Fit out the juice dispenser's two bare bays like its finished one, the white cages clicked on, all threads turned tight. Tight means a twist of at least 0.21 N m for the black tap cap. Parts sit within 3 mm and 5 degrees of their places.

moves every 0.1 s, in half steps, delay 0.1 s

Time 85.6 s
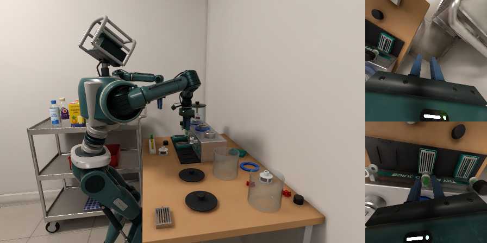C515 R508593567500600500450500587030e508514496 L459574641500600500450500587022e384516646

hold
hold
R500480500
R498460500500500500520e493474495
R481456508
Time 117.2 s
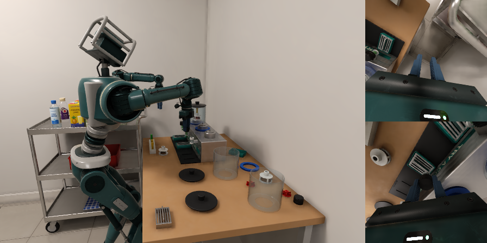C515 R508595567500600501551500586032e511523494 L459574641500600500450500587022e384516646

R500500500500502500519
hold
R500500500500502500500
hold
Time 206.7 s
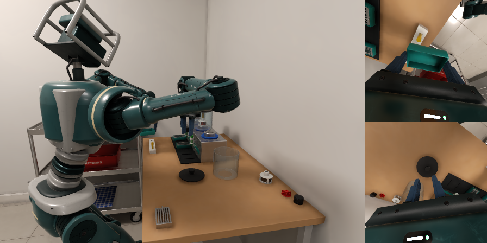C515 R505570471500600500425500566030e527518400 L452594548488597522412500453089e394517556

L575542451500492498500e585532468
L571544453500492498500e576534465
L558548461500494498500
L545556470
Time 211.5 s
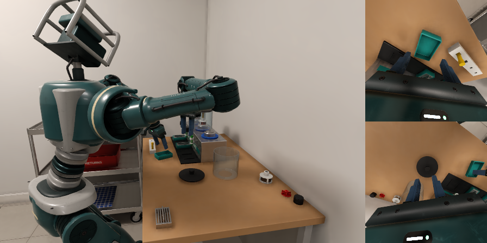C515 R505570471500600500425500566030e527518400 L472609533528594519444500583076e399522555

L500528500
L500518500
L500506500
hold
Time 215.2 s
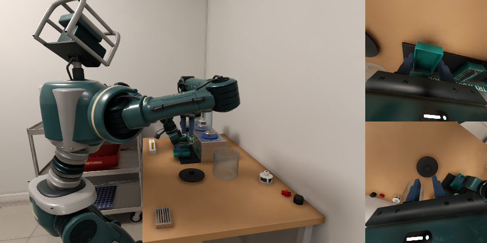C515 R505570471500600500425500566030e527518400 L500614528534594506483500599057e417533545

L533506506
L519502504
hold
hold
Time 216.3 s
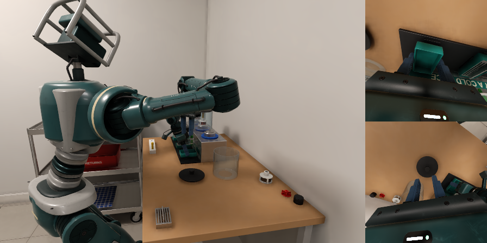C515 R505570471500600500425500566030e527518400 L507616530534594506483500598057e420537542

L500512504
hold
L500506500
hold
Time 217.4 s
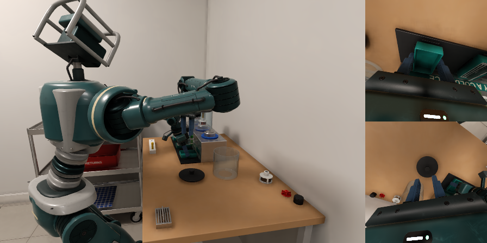C515 R505570471500600500425500566030e527518400 L507617531534594506482500598057e421538542

L500504500
hold
L500500500
hold
L500500500500500500519
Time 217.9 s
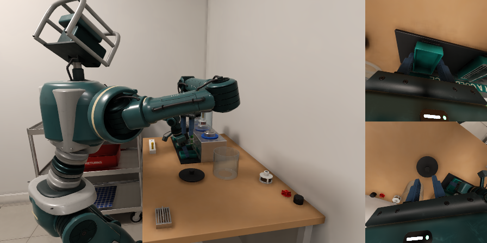C515 R505570471500600500425500566030e527518400 L507618531534594507482500598057e421538542

hold
hold
hold
hold
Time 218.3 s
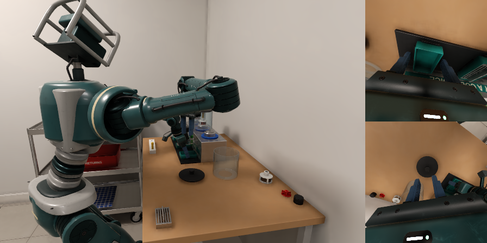C515 R505570471500600500425500566030e527518400 L507618531534594506482500598076e421538542

hold
R508482497 L484486498
R519466492500502500520 L465470494
R542472481502508498500 L449456496e463450531
R567490472503516496500 L437450496e457442531
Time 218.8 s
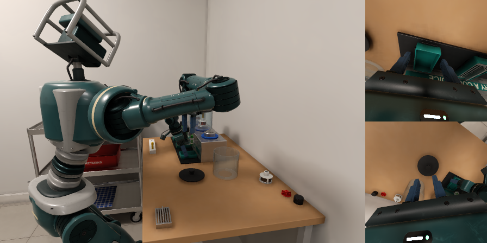C515 R510565469501600500427500568045e527518396 L500612530534594507482499598076e416531546

R584508466503522496500 L421450497
R592524463503524496500 L407454501
R594532462503526496500 L411460501
R594534462503526494500 L424468501
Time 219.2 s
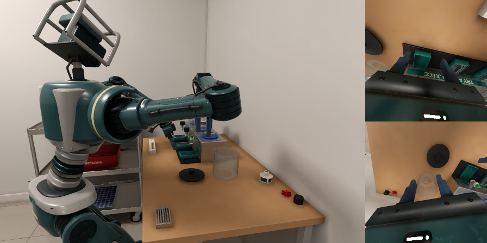C515 R527568462503600503438500579050e525524385 L484603530535594507482499598076e401520554

R594534460503524494500 L448488500
R592534461503524494500 L470506500
R594536462503526492500 L488510499
R594536462503526492500e494508487
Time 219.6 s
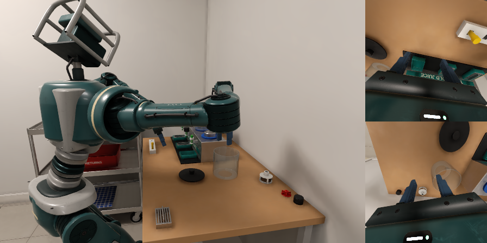C515 R548576453508600504455500589050e523529378 L474601529534594507482499598076e395519557

R592534461503524494500e495502489
R592532463503524494500
R594534462503524492500
R594534462501524492500 L500500500
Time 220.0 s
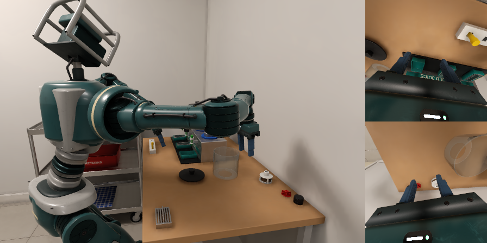C515 R569584444514599504473500596050e522530378 L474601529534594507482499598076e395519557

R594534462501524492500
R594534462501526492500
R592534463501526492500
R590538463501524492500
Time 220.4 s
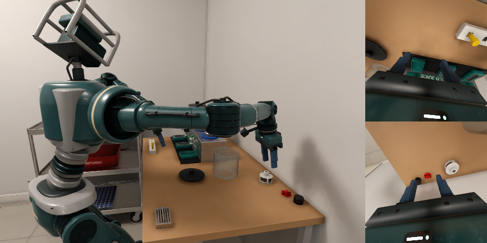C515 R589592434519598501492500600050e525531384 L474601529534594507482499598076e395519557

R588546465501524492500
R581554468501522494500
R560564479500512496500
R539570489
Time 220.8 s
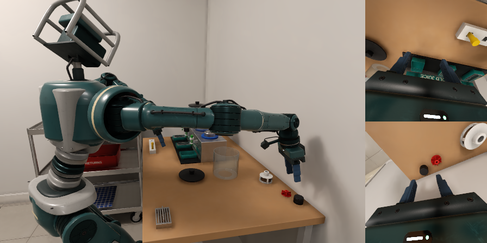C515 R609604425524597497509500600050e529536397 L474601529534594507482499598076e395519557

R520558498
R506540501
R500520502
hold
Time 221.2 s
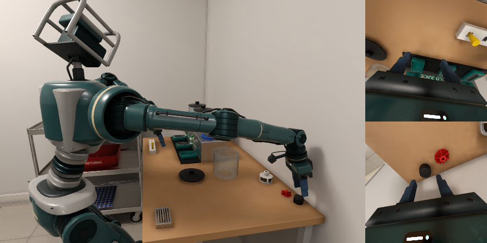C515 R611613425524597497509501600050e529542402 L474601529534594507482499598076e395519557

hold
hold
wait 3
R500518500
R502538500
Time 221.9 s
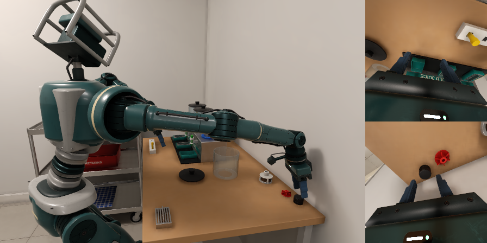C515 R611615425525597497509500600050e529543403 L474601529534594507482499598076e395519557

R502542500
R500532500
R500516500
hold
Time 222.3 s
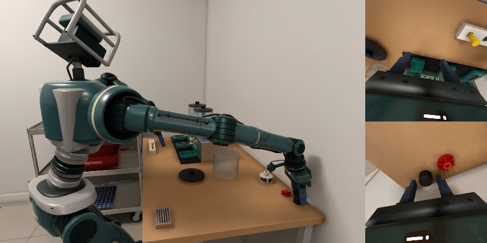C515 R612622425525597497509500600050e529547407 L474601529534594507482499598076e395519557

hold
R500500500500500500470
hold
R500502500
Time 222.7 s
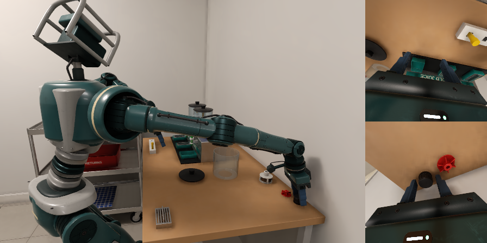C515 R612622425525597497509500600039e529547407 L474601529534594507482499598076e395519557

hold
hold
hold
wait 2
R498480502
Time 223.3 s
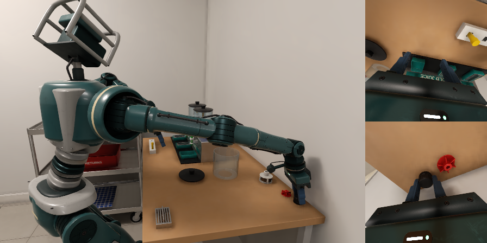C515 R612622425525597497509500600031e529547407 L474601529534594507482499598076e395519557

R495456507
R479434523500492500500e500448454
R463426541500482500500e495442444
R448432555500474500500e492454447
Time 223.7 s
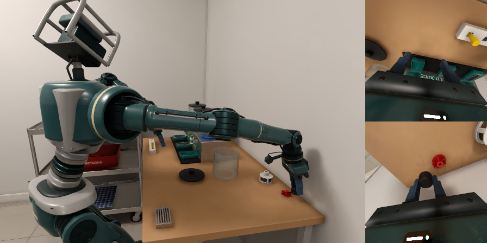C515 R607609430525597499502500600031e529537397 L474601529534594507482499598076e395519557

R439440566500470500500e491466461
R434446572500470502500
R432452575500468502500
R431454577500468500500
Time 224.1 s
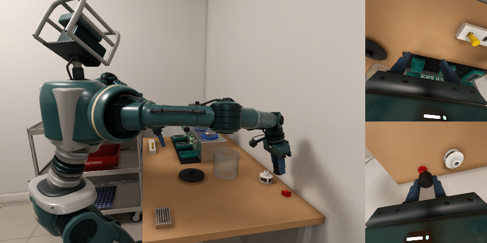C515 R593597445525597505479500598031e527531391 L474601529534594507482499598076e395519557

R431458575500468500500
R431460575500468502500
R429462577500468502500e502480518
R429464577500470502500 Le500494498
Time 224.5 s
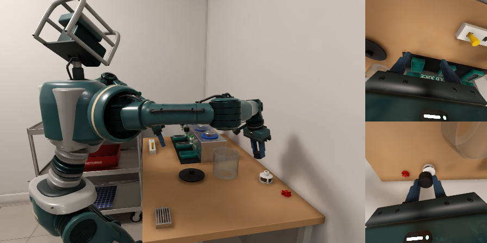C515 R578588462523597511456500590031e527528392 L474601529534594507482499598076e395519557

R429464577500470502500
R427468579500468500500
R427474579500468500500
R427476579502468502500
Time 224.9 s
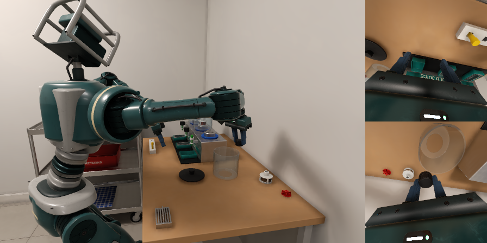C515 R562581480519597516436501577031e529524400 L474601529534594507482499598076e395518556

R427478579500468502500
R425480580500470500500
R425484580500470500500e497482561
R425486580500468500500e494480565
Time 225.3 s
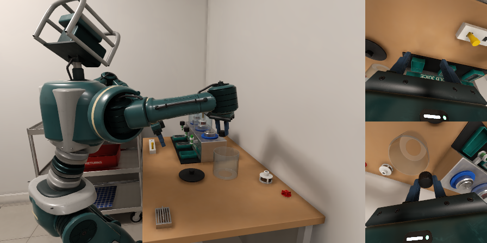C515 R545576498515597520419500559031e529521413 L474601529534594507482499598076e395518556

R425488580502468500500
R423492580502468502500
R425496580500470502500
R425504580500472500500
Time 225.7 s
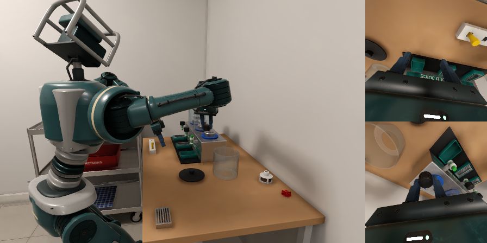C515 R528574516509597523407500538031e526519429 L474601529534594507482499598076e395518556

R427514577500476500500
R441532564502486500500
R457546545e483514546
R479546523e491512525
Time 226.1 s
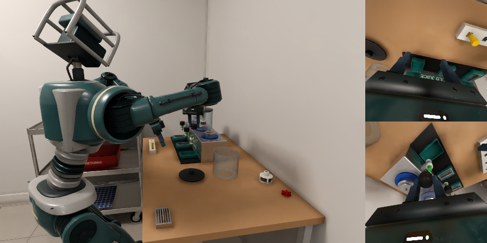C515 R515581530507597524404500527031e522522443 L474601529534594507482499598076e395518556

R495536507500500500500
R500520500
hold
hold
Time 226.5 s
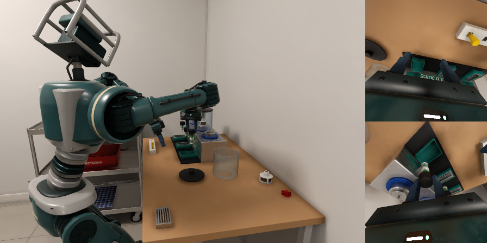C515 R514586531507597524404500527031e521524444 L474601529534594507482499598076e395518556

hold
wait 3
R500514500
R500528500
R500532502
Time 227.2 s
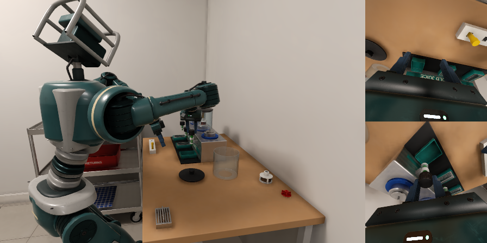C515 R514589531507597524404500527031e522525445 L474601529534594507482499598076e395518556

R500526500
R500514500
hold
hold
R500500500
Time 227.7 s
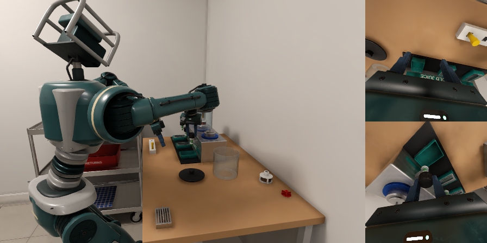C515 R514592531507597524404500527031e522526445 L474601529534594507482499598076e395518556

hold
hold
hold
R500500500500500500510
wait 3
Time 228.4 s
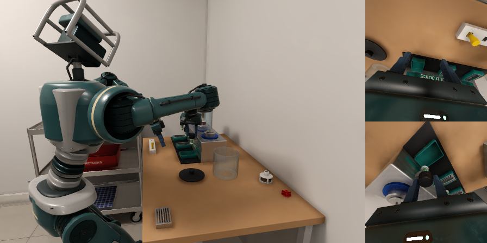C515 R514592531507597524404500527041e522526445 L474601529534594507482499598076e395518556

hold
R500504500496500500500
R500506498490500503500
R500506496485500506500
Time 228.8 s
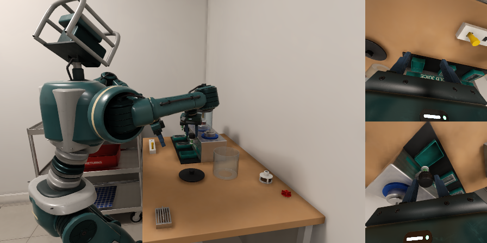C515 R514592531506598520404500527041e521527446 L474601529534594507482499598076e395518556

R500504498481500506500
R500502498478500505500
R498502496480500504500
R498502496484500504500
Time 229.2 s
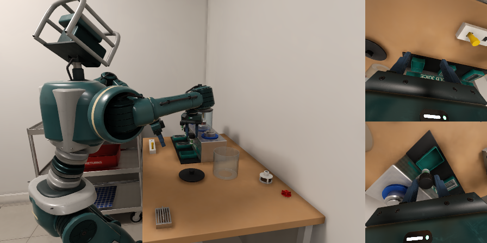C515 R514593530501600505404500527041e517528453 L474601529534594507482499598076e395518556

R500500498488500503500
hold
hold
R500500500500500500479
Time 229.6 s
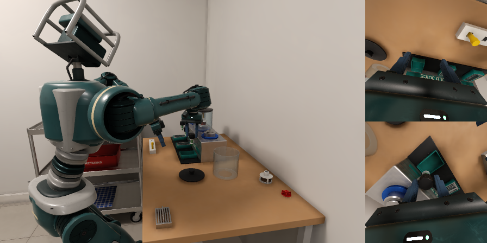C515 R514593530500600500404500527041e515528456 L474601529534594507482499598076e395518556

hold
hold
hold
hold
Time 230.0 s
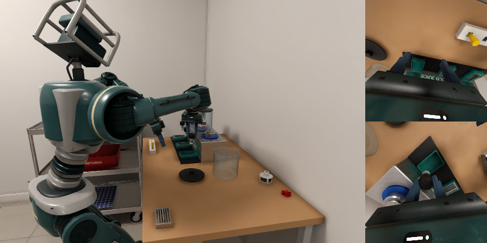C515 R514593530500600500404500527031e515528456 L474601529534594507482499598076e395518556

hold
R500500500500546500500
R500500500500590500500
R500500500500606498500
R500500500500608498500
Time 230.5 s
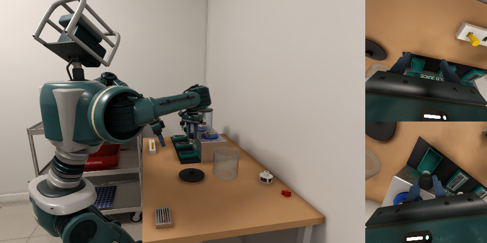C515 R514593530500600500432500573031e515528456 L474601529534594507482499598076e395518556

R500500500500608500500e497486504
R500500500500606500500
R500500500498606498500
R500502500498608500500
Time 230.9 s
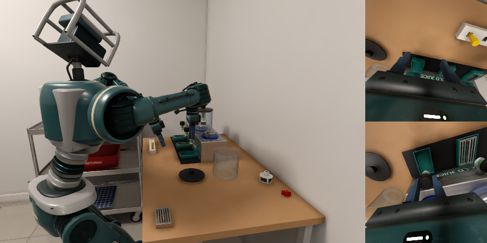C515 R514593530500600500506500600031e515525456 L474601529534594507482499598076e395518556

R500502500498608500500
R500502500498608500500
R500502500498608500500
R500502500498606500500
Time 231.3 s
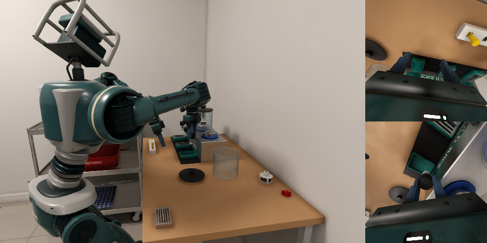C515 R514593530500600501578500563031e514524456 L474601529534594507482499598076e395518556

R500502500498606500500
R500502500498602500500e493486505
R500502500498578500500
R500502500498550500500
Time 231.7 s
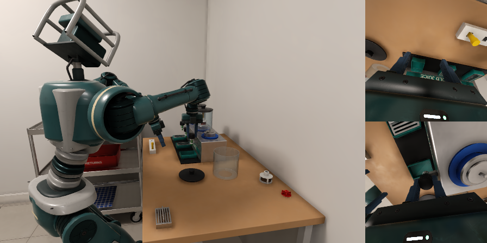C515 R514593530500600500600500492031e513522457 L474601529534594507482499598076e395518556

R500500500498538500500
R500500500500536500500
R500500500500536500500
R500502500500540502500
